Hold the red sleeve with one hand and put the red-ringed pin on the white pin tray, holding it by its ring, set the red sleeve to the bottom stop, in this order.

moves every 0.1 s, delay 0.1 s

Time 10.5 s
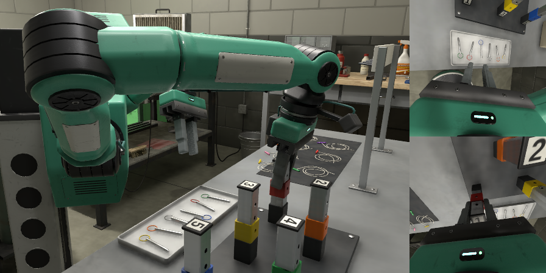C516 R539570399486599510445500416029e462510355 L495563426512585449437467430023e498513546

R499507501
R499505501
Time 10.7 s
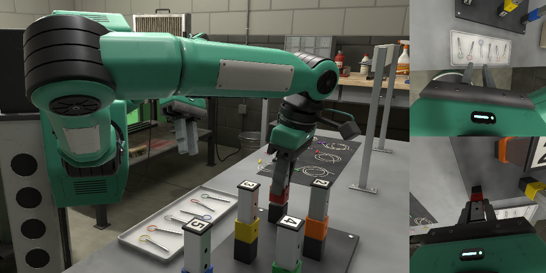C516 R539573399486599510445500416029e463511354 L495563426512585449437467429023e498513546

R499503501
hold
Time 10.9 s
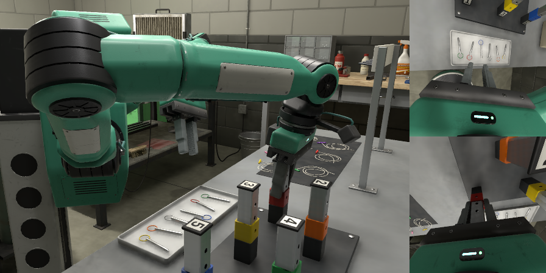C516 R539574399486599510445500416029e463511354 L494563426512585449437467430023e498513546

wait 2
R499502500
hold
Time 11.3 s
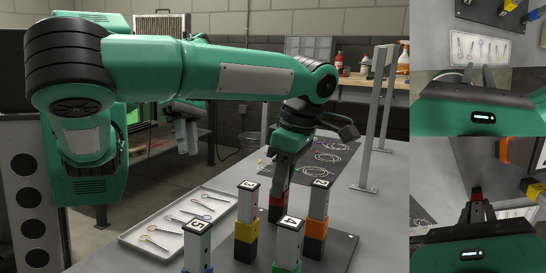C516 R539574399486599510445500416029e463511354 L494563426512585449437467430023e499513546

hold
R499502500500500500525
hold
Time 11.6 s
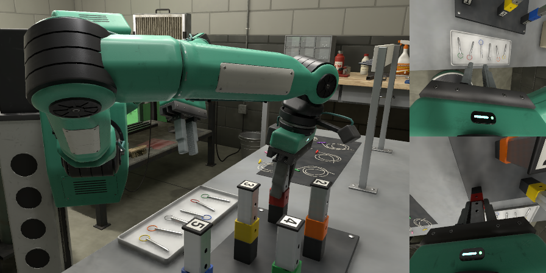C516 R539574399486599510445500416029e463511354 L495563426512585449437467430023e499513546

hold
L499499501
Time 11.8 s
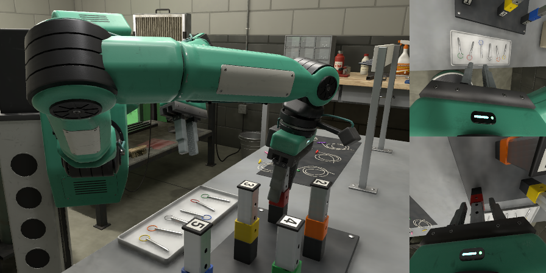C516 R539575398486599510445500416054e463512354 L495563426512585449438466429023e499513546

R497492502
R495482504
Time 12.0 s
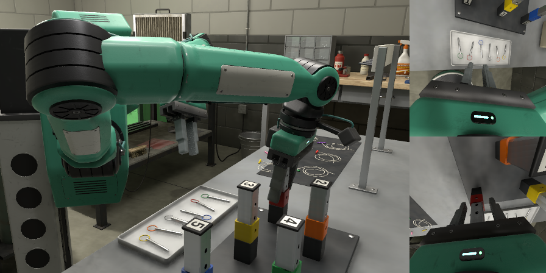C516 R539575398486599510445500416054e463512354 L495563426512585449437467430023e499513546

R492468506e494486507
R489456507e491482510
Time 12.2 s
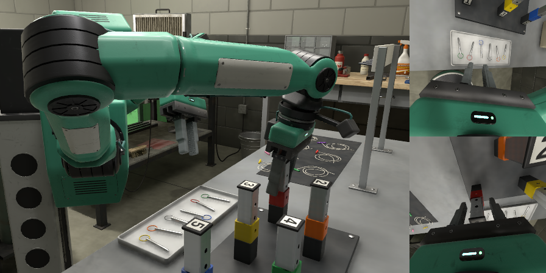C516 R538570399486598510445500416054e462511354 L495563426512585449437467430023e499513546

R488451508e491482511
R489455508
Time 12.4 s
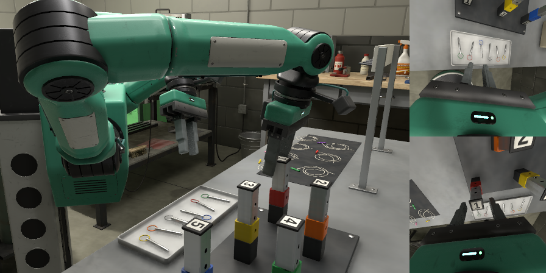C516 R536560401486599509445500416054e460507356 L495563426512585449437467430023e499513546

R491465506
R493476504
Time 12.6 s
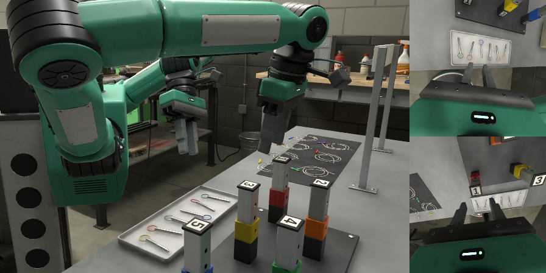C516 R534551402486599509445500416054e457503358 L495563426512585449437467430023e499513546

R496486502
R498494501
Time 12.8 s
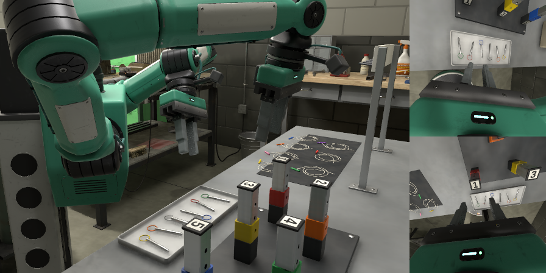C516 R533547403486599510445500416054e456502359 L495563426512585449437467430023e499513546

hold
hold
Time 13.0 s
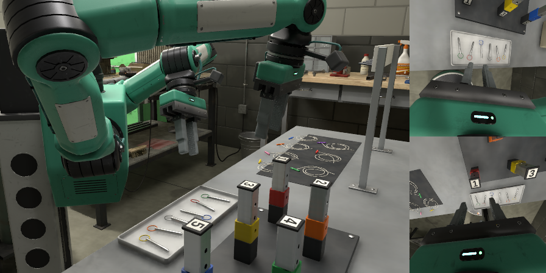C516 R533546403486599510445500416054e456501360 L495563426512585449437467430023e499513546

hold
hold
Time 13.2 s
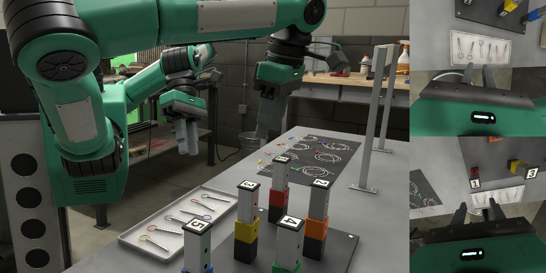C516 R533546403486599510445500416054e456501360 L495563426512585449437467430023e499513546

hold
hold
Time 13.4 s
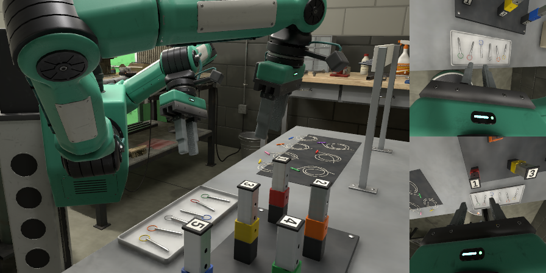C516 R533546403486599510445500416054e456501360 L495563426512585449437467430023e499513546

hold
hold
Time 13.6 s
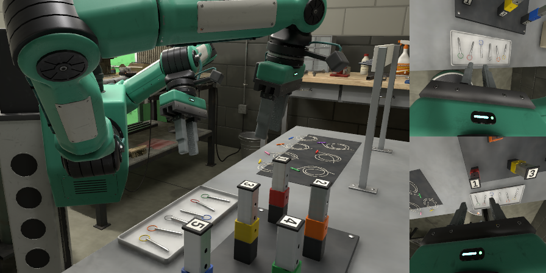C516 R533546403486599510445500416054e456501360 L495563426512585449437467430023e499513546

done
